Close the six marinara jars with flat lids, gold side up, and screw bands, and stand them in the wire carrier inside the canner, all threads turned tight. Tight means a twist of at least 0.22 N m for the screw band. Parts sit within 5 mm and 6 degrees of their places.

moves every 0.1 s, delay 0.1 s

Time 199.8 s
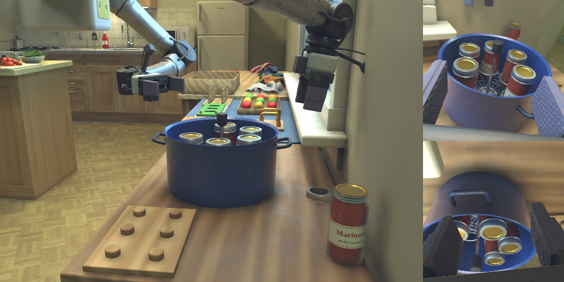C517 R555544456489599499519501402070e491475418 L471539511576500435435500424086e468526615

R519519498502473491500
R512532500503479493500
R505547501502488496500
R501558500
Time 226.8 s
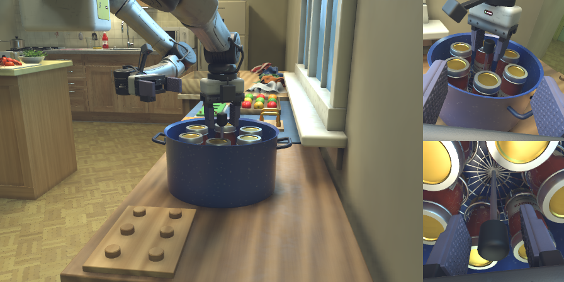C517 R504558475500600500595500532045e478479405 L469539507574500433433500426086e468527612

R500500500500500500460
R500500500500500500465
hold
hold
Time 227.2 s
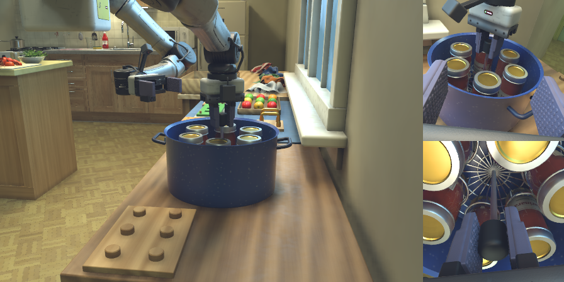C517 R504558475500600500595500532025e478479405 L469539507574501433433500426086e468527612

R500498500
R500496500
R500494499
R500492498
R500491498
R501490497
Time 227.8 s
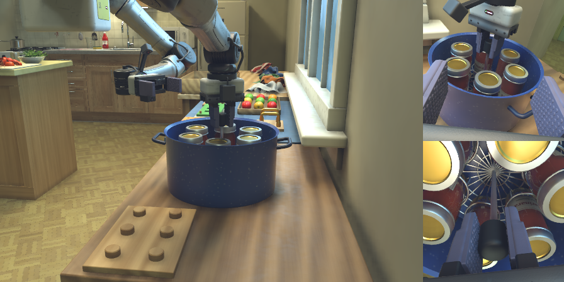C517 R504558475500600500595500532025e478479404 L468539507574501433433500426086e468527612

hold
hold
hold
R504490500
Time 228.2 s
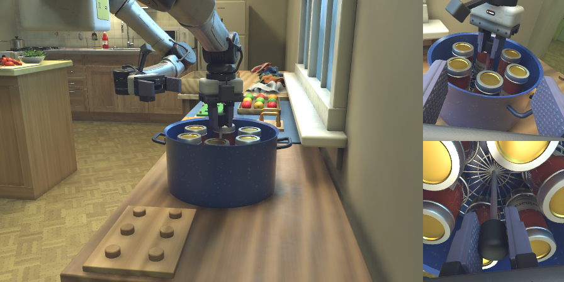C517 R504558474499600500595501532025e477479404 L468539507574501433433500426086e468527612

R505490500
R505491499
R503492499
R501495499
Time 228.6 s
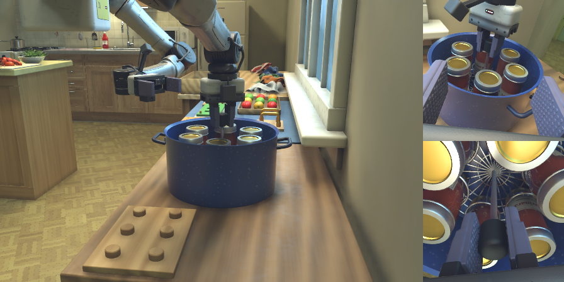C517 R505558474500600500595500532025e477479404 L468539507574501433433500426086e468527612

R499497499
R499499499
R498500499500500500525
hold
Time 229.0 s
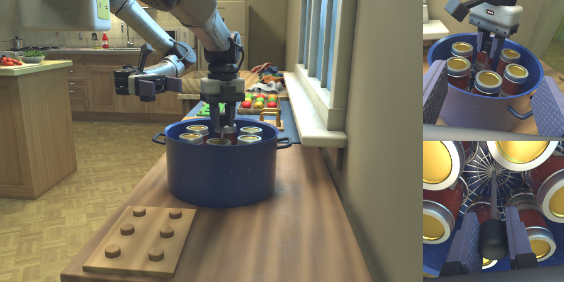C517 R504558474500600500595500532025e477479404 L469539507574500433433500426086e468527612

hold
R498501499
hold
hold
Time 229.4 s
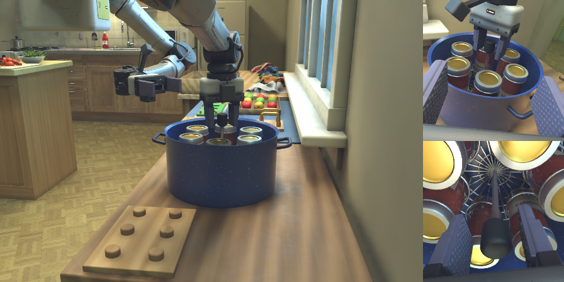C517 R504558474500600500595500532050e477479404 L469539507574501433433500426086e468527612

R500499500500500500538
R500488500
R500475500
R500462499e497481495
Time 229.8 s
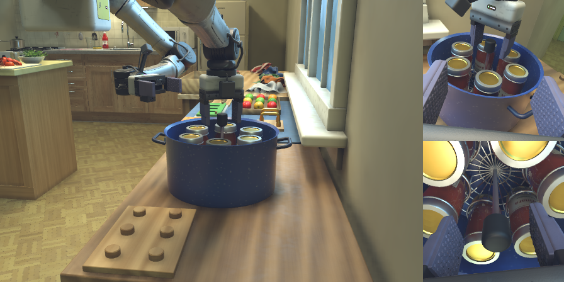C517 R504552474500600500595500532077e476477403 L469539507574501433433500426086e468527612

R500455500
R500457500
R500464500
R500474500
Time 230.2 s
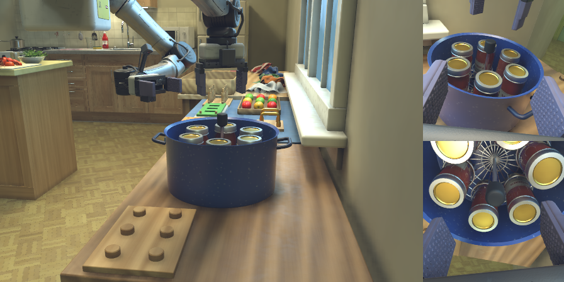C517 R504534474500600500595500532088e474469400 L469539507574500433433500426086e468527612

R500484500
R500493500
hold
hold
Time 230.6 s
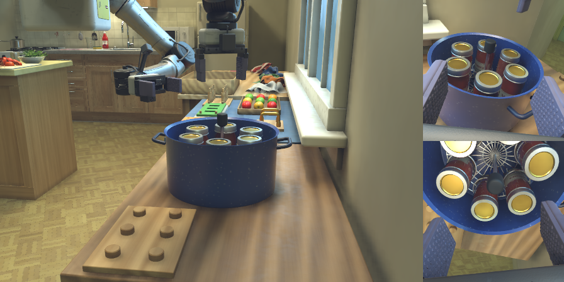C517 R504530474500600500595500532088e474467400 L469539507574500433433500426086e468527612

R500500500
hold
hold
hold
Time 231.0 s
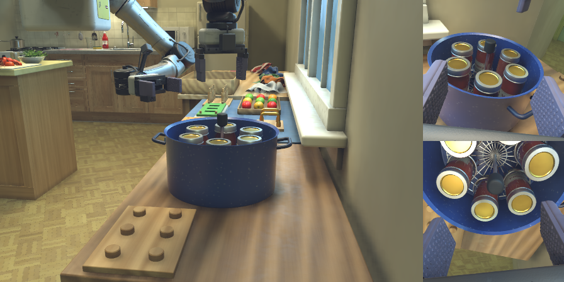C517 R504530474500600500595500532088e474467400 L469539507574500433433500426086e468527612

hold
hold
hold
hold
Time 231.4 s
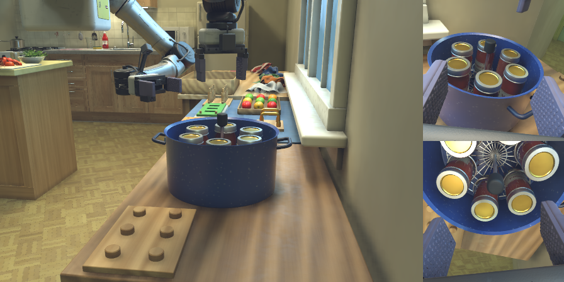C517 R504530474500600500595500532088e474467400 L469539507574500433433500426086e468527612

done
